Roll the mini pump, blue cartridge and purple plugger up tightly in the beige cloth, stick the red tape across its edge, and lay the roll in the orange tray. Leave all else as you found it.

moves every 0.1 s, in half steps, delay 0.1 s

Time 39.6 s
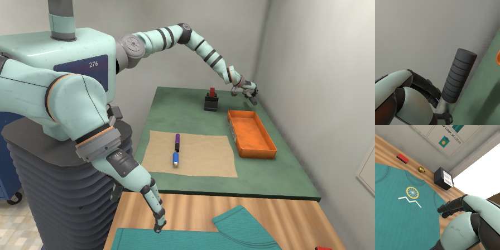C529 R485580319500600500587500451080t513490603i518589604m503590605e395515312 L589611536526585545405531496018t512476604i517446605m504446605e497538534

L430496407499502510500
L428500407499502510500
L430500409499500510500e511496489
L430500409501500512500
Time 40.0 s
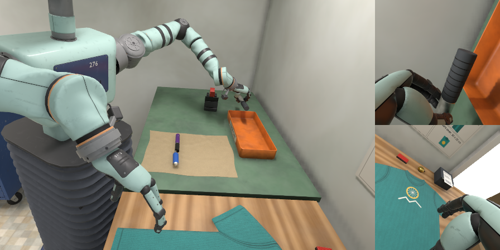C529 R485580319500600500587500451080t513490603i518589604m503590605e395515312 L574610516521587544403524497018t512476604i517446605m504446605e495535535

L430500407501500512500
L430502405499502510500
L430502407499502510500
L428502409501500510500
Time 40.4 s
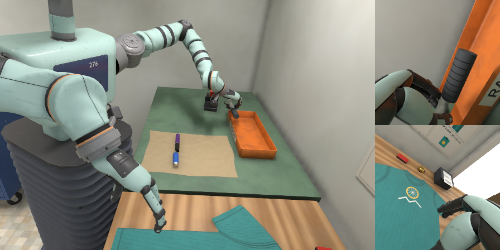C529 R485580319500600500587500451080t513490603i518589604m503590605e395515312 L557612493514589544401516498018t512476604i517446605m504446605e501538531

L428500407501500510500t500490497i500507498
L430500407501500512500
L430502407501502512500
L430502407501502510500e554530420
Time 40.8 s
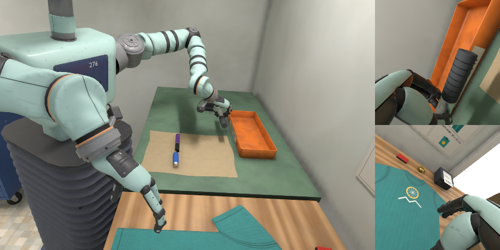C529 R485580319500600500587500451080t513490603i518589604m503590605e395515312 L544612475508590544400510498018t512476604i518446605m504446605e508543523

L432500410499500510500e551522409
L436500414499500510500e546514403
L449500434501502506500
L467498456502502504500
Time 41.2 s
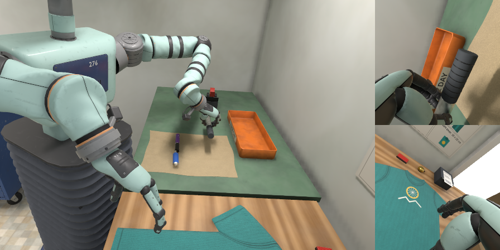C529 R485580319500600500587500451080t513490603i518589604m503590605e395514312 L528614454502590544400502499018t511476604i518446605m504446605e521548501

L482498480500500504500
hold
L496496502
hold
